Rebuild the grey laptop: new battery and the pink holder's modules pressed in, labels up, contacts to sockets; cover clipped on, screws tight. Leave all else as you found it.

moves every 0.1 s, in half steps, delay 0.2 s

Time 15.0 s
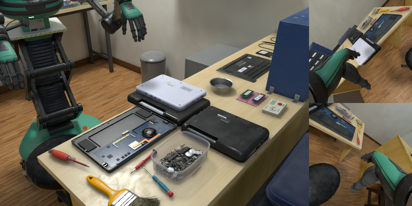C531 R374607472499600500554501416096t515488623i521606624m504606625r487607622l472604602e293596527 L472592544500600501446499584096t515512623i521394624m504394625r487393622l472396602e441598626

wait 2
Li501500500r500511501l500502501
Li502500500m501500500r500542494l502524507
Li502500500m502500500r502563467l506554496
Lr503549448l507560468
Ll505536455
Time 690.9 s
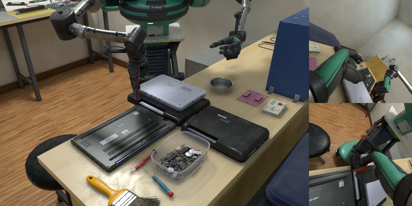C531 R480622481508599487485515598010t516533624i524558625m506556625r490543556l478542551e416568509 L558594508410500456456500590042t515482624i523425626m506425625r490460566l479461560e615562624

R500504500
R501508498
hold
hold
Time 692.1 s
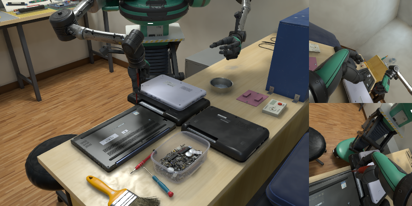C531 R480624481504599485506514599010t516533624i524558625m506556625r490543556l478542551e414569511 L558594509410500456456500590042t515482624i523425626m506425625r490460566l479461560e615562624

R501504498500588500500
R500504500500578500500
R500504500501562498500
R500504500501542498500
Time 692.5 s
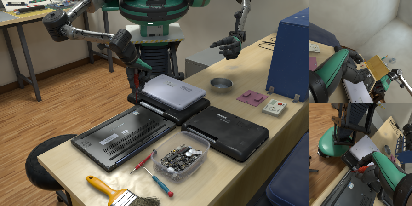C531 R481624481495599485561515578010t516533624i524558625m506556625r490543556l478542551e405571516 L558594509410500456456500590042t515482624i523425626m506425625r490460566l479461560e615562624

R500504500500520500500
R499504502500506500500
hold
hold
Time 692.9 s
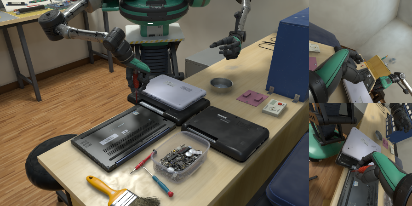C531 R481624481491599487583515554010t516533624i524558625m506556625r490543556l478542551e401572520 L558594509410500456456500590042t515482624i523425626m506425625r490460566l479461560e615562624

R497504500500508500500
R498504499502522501500
R498506499502538501500
R498506499500550500500
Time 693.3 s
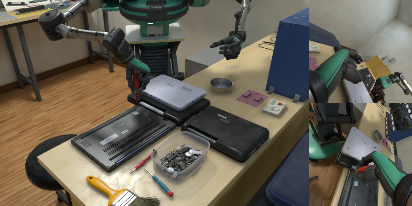C531 R481624481491599487584515552010t516533624i524558625m506556625r490543556l478542551e400572521 L558595509410500456456500590042t515482624i523425626m506425625r490460566l479461560e615562624

R498504499500564500500
R500504497502578501500
R498506496502586501500
R498504496500584500500
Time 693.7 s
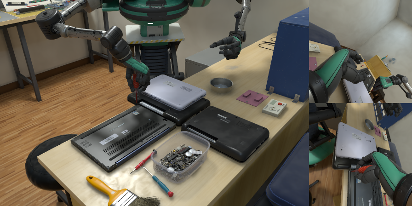C531 R480624481487599492597515520010t516533624i524558625m506556625r490543556l478542551e396571524 L558594509410500456456500590042t515482624i523425626m506425625r490460566l479461560e615562624

R497504497500576500500
R498506499500564500500
R498506499500544500500
R500504500500520500500
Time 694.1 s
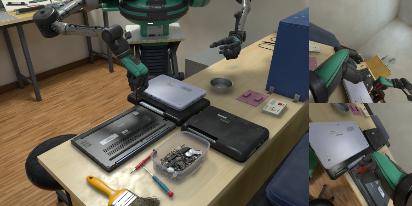C531 R480624480484599501592515463010t516533624i524558625m506556625r490543556l478542551e392571528 L558594509410500456456500590042t515482624i523425626m506425625r490460566l479461560e615562624

hold
hold
R499506502500502500500
R497504500500514500500
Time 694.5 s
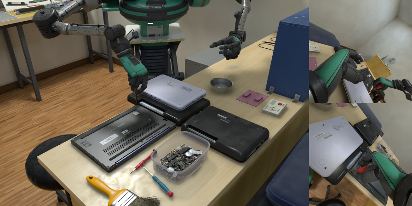C531 R480624480485599504583515446010t516532624i524558625m506556625r490543556l478542551e392572529 L558594509410500456456500590042t515482624i523425626m506425625r490460566l479461560e615562624

R497504500500530500500
R498506499500546500500
R497506497500558500500
R496504499502570501500
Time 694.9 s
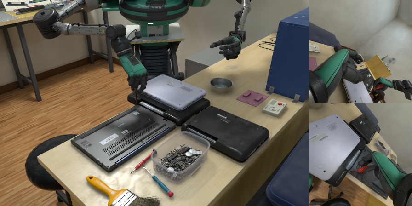C531 R480624480486599506574515434010t516533624i524558625m506556625r490543556l478542551e392572529 L558594509410500456456500590042t515482624i523425626m506425625r490460566l479461560e615562624

R494504501502580501500
R494504501500584500500
R496504502499584502500
R496504502500572503500
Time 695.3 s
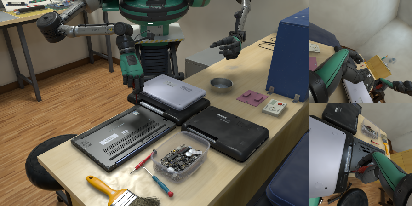C531 R479624480491599513531515406010t516533624i524558625m506556625r490543556l478542551e395576528 L558595509410500456456500590042t515482624i523425626m506425625r490460566l479461560e615562624

R497504500502556501500
R499504502500532500500
R499504502
R499504502500502503500
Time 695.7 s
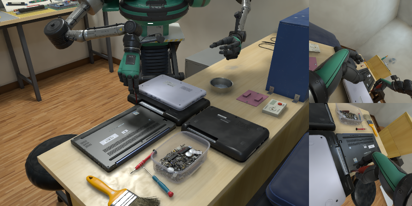C531 R479624480498599516485515402010t516533624i524558625m506556625r490543556l478542551e402582525 L558595509410500456456500590042t515482624i523425626m506425625r490460566l479461560e615562624

R500504500
hold
hold
R499498502500500500500
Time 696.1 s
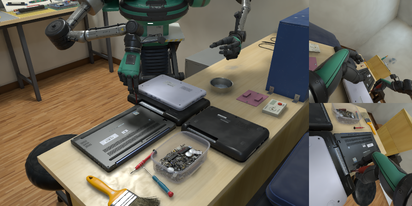C531 R479624480498599515483515403010t516533624i524558625m506556625r490543556l478542551e404583524 L558594509410500456456500590042t515482624i523425626m506425625r490460566l479461560e615562624

R499490502500494500500
R501490498500458500500
R504494498500418500500
R504498501500398500500
R503498503500392500500e455460520
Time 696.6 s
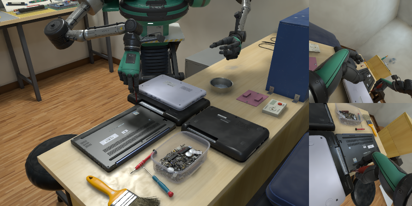C531 R479623480496599515494515401010t516533624i524558625m506556625r490543556l478542551e402581525 L558595508410500456456500590042t515482624i523425626m506425625r490460566l479461560e615562624

R503498503500392500500
R504498501500392497500
R503498503500394497500
R502498501500394497500
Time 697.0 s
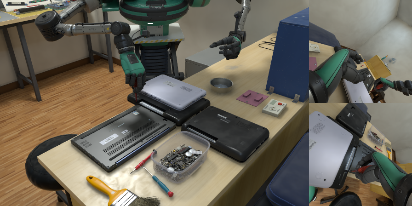C531 R479623480485599508564516425010t516533624i524558625m506556625r490543556l478542551e393574529 L558594509410500456456500590042t515482624i523425626m506425625r490460566l479461560e615562624

R502500501501392498500t501516495i497490496
R503500503501392498500
R502498504501394498500
R502498504501394498500
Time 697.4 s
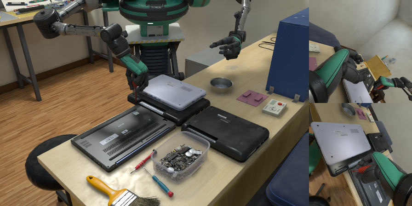C531 R480623480484599496598516491010t516533624i524558625m506556625r490543556l478542551e394572527 L558594509410500456456500590042t515482624i523425626m506425625r490460566l479461560e615562624

R500498503500392500500e550498458
R497500503500392500500
R497500503500394500500
R497500503502394501500
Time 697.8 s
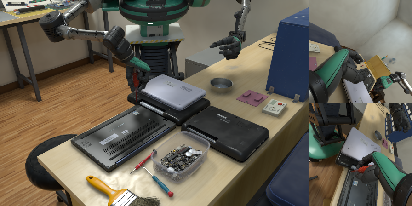C531 R480623481492599486577515562010t516532624i523558625m506556625r490543556l478542551e402573519 L558595508410500456456500590042t515482624i523425626m506425625r490460566l479461560e615562624

R497500500502392501500
R497500500502400501500e543470466
R497500500500436503500
hold
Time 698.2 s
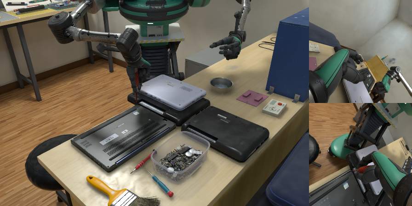C531 R480623481505599485511514598010t516532624i523558625m506556625r490543556l478542551e413572512 L558594508410500456456500590042t515482624i523425626m506425625r490460566l479461560e615562624

hold
R500500500500500500500
hold
hold
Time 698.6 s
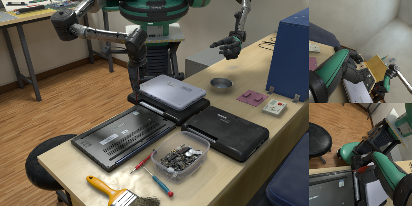C531 R480623481508599487483514598010t516532624i523558625m506556625r490543556l478542551e416569509 L558594508410500456456500590042t515482624i523425626m506425625r490460566l479461560e615562624

R500500503e498490499
R501502506e497484497
R499504504e497486497
R499506502e497490497
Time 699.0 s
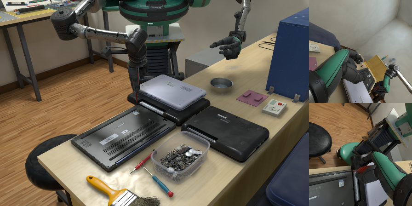C531 R480623481508599487483514598010t516532624i523558625m506556625r490543556l478542551e416568509 L558594508410500456456500590042t515482624i523425626m506425625r490460566l479461560e615562624

hold
Ri499491497
hold
hold
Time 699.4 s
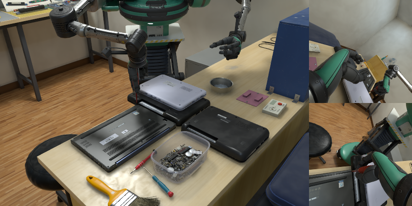C531 R480624482508599487483514598010t516532624i523558625m506556625r490543556l478542551e416566509 L558595508410500456456500590042t515482624i523425626m506425625r490460566l479461560e615562624

R500500500
R500498500
R500498497
hold
hold
R501500498
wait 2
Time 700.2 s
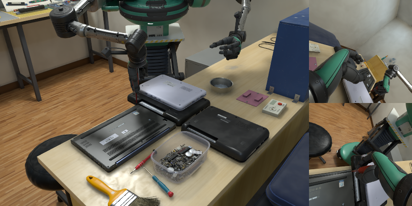C531 R480624481508599487483514598010t516533624i524558625m507557625r490543556l478542551e416566509 L558595508410500456456500590042t515482624i523425626m506425625r490460566l479461560e615562624

hold
R502502501500508500500
R502504501500522500500
R502504501500536500500
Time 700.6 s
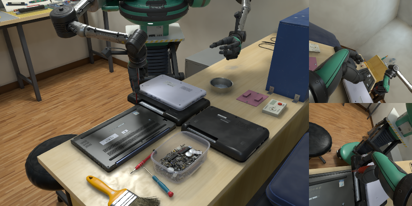C531 R480624481508599487484514598010t516533624i524558625m507557625r490543556l478542551e416566508 L558595508410500456456500590042t515482624i523425626m506425625r490460566l479461560e615562624

R500504500500548500500
R500504500500564500500
R500504500500580500500
R500504500500588500500
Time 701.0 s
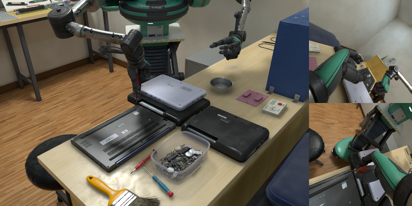C531 R481624481503599485512515598010t516533624i524558625m507556625r490543556l478542551e413567510 L558595509410500456456500590042t515482624i523425626m506425625r490460566l479461560e615562624

R500504500501588498500
R500504500501578498500
R500504500500564500500
R500504500500542500500
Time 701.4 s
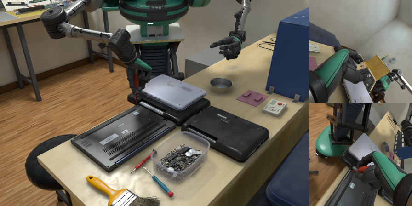C531 R481624481494599485566515573010t516533624i524558625m506556625r490543556l478542551e405568516 L558595509410500456456500590042t515482624i523425626m506425625r490460566l479461560e615562624

R499504502501520498500
hold
hold
R499504502500502500500
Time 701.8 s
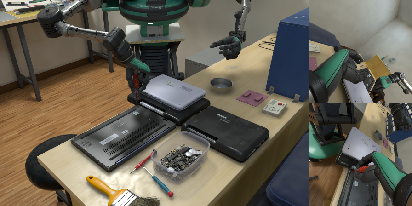C531 R481624481491599487583515554010t516533624i524558625m506556625r490543556l478542551e400569519 L558595509410500456456500590042t515482624i523425626m506425625r490460566l479461560e615562624

R500506500500514500500
R498506499500530500500
R498504499502546501500
R498504499502560501500
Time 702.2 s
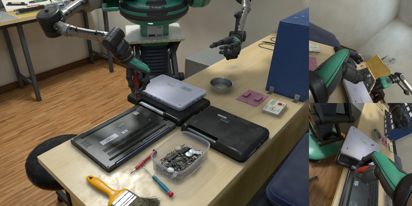C531 R481624481490599488586515548010t516533624i524558625m507556625r490543556l478542551e399569520 L558594509410500456456500590042t515482624i523425626m506425625r490460566l479461560e615562624

R497506497500574500500
R497504497500582500500
R497504497500584500500
R497506497500582500500
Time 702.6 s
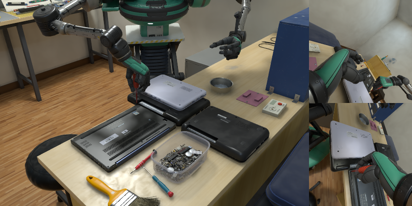C531 R480624480485599493599515505010t516533624i524558625m507557625r490543556l478542551e395568524 L558595509410500456456500590042t515482624i523425626m506425625r490460566l479461560e615562624

R498504499500570500500
R498504499500556500500
R498504499500532500500
R497504500500512500500
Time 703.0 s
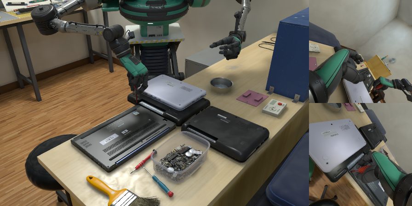C531 R480624480484599502587515454010t516533624i524558625m507557625r490543556l478542551e391568528 L558594509410500456456500590042t515482624i523425626m506425625r490460566l479461560e615562624

R499504502
hold
R500504500500502500500
R499506502500514500500
R497506500500530500500
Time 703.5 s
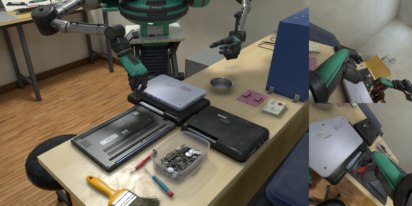C531 R480624480485599503582514445010t516533624i524558625m507557625r490543556l478542551e391569528 L558594509410500456456500590042t515482624i523425626m506425625r490460566l479461560e615562624

R497506500502546501500
R497504500502558501500
R496506502500570500500
R496506502500580500500
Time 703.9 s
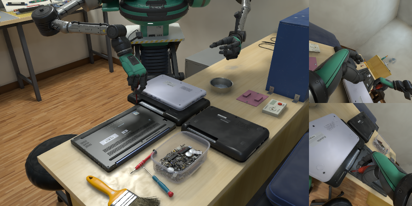C531 R480624480486599506570514430010t516533624i524558625m507557625r490543556l478542551e392570528 L558594509410500456456500590042t515482624i523425626m506425625r490460566l479461560e615562624

R496504502502586501500
R496504502502584501500
R496504502502572501500
R497506503499556502500
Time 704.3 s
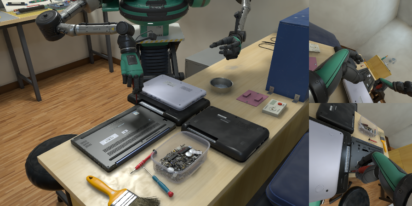C531 R479624480491599513524514404010t516533624i524558625m507557625r490543556l478542551e396575525 L558594509410500456456500590042t515482624i523425626m506425625r490460566l479461560e615562624

R499506502499534502500
hold
hold
R499496502
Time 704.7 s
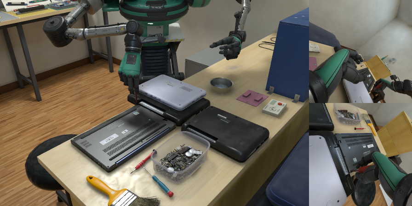C531 R479624480497599514484514402010t516533624i524558625m506557625r490543556l478542551e403579523 L558594509410500456456500590042t515482624i523425626m506425625r490460566l479461560e615562624

R499488502502492501500
R502488501502456501500
R503494503501418498500e454466522
R503500503501398498500
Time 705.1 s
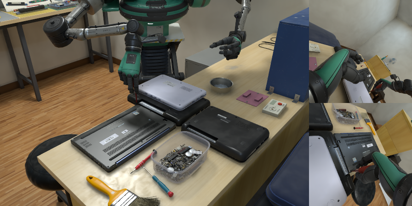C531 R479623481496599515484514402010t516533624i524558625m507557625r490543556l478542551e403579522 L558595508410500456456500590042t515482624i523425626m506425625r490460566l479461560e615562624

R502500501501394498500
R502498501500394497500
R503498503500394497500
R503498503500392497500
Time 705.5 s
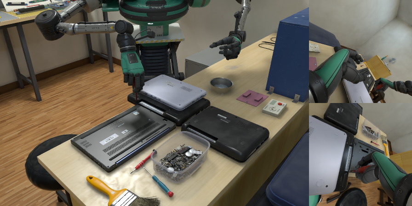C531 R480622481487599511548516414010t516533624i524558625m507557625r490543556l478542551e394572527 L558594509410500456456500590042t515482624i523425626m506425625r490460566l479461560e615562624

R500498503500392497500
R500498503500394497500e516492480
R500498503501394498500
R500498503501394498500
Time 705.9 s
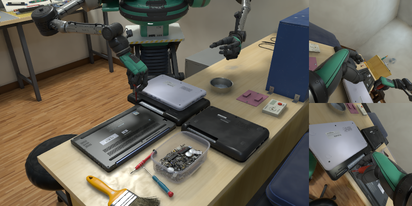C531 R480622481484599499595515472010t516533624i524558625m507557625r490543556l478542551e391569528 L558594509410500456456500590042t515482624i523425626m506425625r490460566l479461560e615562624

R500500503503392497500
R500500503501392498500
R499500502501392498500
R497500503502394501500t503516494e558494457
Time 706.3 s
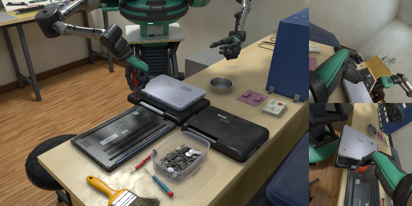C531 R480622481490599489588514546010t516533624i524558625m507557625r490543556l478542551e398570521 L558595508410500456456500590042t515482624i523425626m506425625r490460566l479461560e615562624

R497500503502394501500
R497500500502392501500
R497500500502400501500e551482469
R499500502502436501500
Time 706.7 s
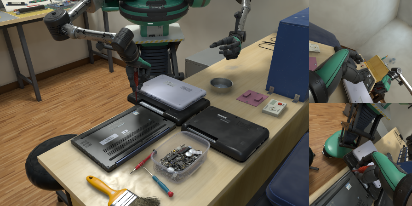C531 R480622481502599486530513594010t516533624i524558625m507557625r490543556l478542551e410570513 L558595508410500456456500590042t515482624i523425626m506425625r490460566l479461560e615562624

hold
hold
hold
R501500496
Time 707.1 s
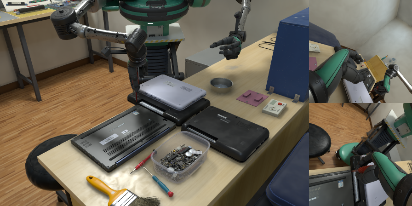C531 R480623482508599489483512598010t516533624i524558625m507557625r490543556l478542551e416567509 L558595508410500456456500590042t515482624i523425626m506425625r490460566l479461560e615562624

R501502493
R499506494
R498506499
hold
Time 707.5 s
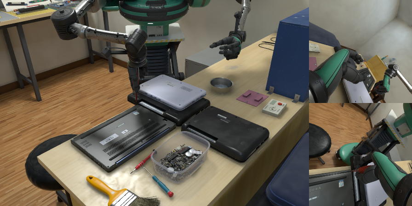C531 R480623481508599489484512598010t516533624i524558625m507557625r490543556l478542551e417568509 L558595508410500456456500590042t515482624i523425626m506425625r490460566l479461560e615562624

hold
R500500500
hold
hold
R502500501t501516495i498490496
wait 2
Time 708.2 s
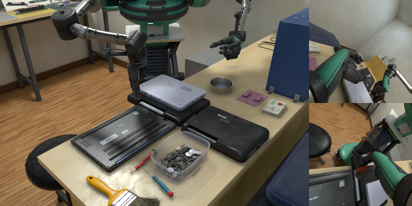C531 R480624481508599489484512598010t516533624i524558625m507557625r490543556l478542551e417568509 L558595509410500456456500590042t515482624i523425626m506425625r490460566l479461560e615562624

hold
hold
R500502503
hold
hold
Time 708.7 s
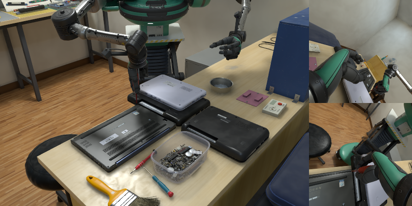C531 R480624481508599489484512598010t516533624i525558625m507556625r490543556l478542551e417568509 L558595508410500456456500590042t515482624i523425626m506425625r490460566l479461560e615562624

hold
R500502500500506500500
R500502500500520500500
R500502500500536500500
R500504500500550500500
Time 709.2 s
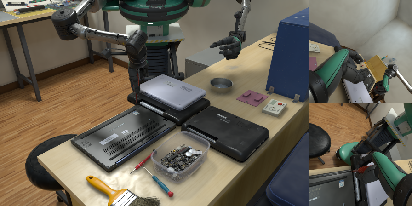C531 R480624481507599488487513598010t516533624i525558625m507556625r490543556l478542551e417568509 L558595509410500456456500590042t515482624i523425626m506425625r490460566l479461560e615562624

R500504500498564499500
R498504499498580499500
R498502499501588498500
R498504499501588498500
